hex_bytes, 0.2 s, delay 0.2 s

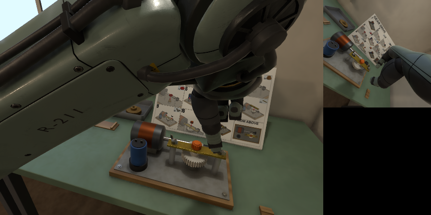R 114 189 265, 30 95 8, 24 -16 96, 22, tips 20 28 149, 20 85 150, 8 53 88, -13 48 79. Camera 410, 3 47 88, 100 -7 0

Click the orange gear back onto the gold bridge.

8017FC7F5800800800CEA800800800800800800800800800800800800
